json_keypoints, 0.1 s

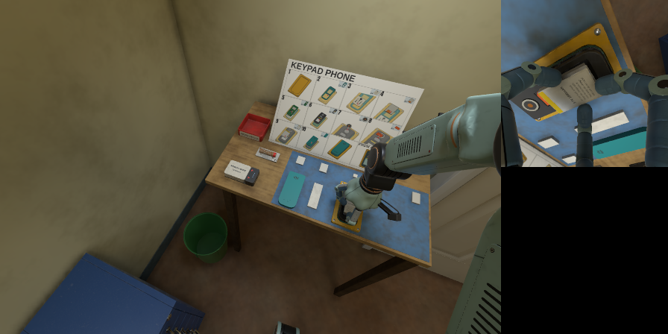R 433 58 37, 1 0 -100, -46 89 0, 38, tips 0 -35 136, 18 10 132, -22 13 133. Base. Camera 41 235 693, 54 20 -82, 35 -94 0
{"arm": {"points": [432.3, 57.5, 157.4, 446.3, 32.3, 37.4, 419.8, 83.6, 37.4], "thumb": [0.0, -34.6, 135.8], "index": [18.1, 10.2, 131.5], "middle": [-21.7, 12.8, 132.9]}, "base": [0.0, 0.0, 0.000]}

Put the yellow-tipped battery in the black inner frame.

{"arm": {"points": [430.8, 59.0, 148.0, 441.7, 40.5, 28.0, 421.7, 78.7, 28.1], "thumb": [0.0, -30.4, 134.4], "index": [14.9, 8.9, 130.6], "middle": [-16.4, 8.2, 129.6]}, "base": [0.1, 0.0, 0.000]}
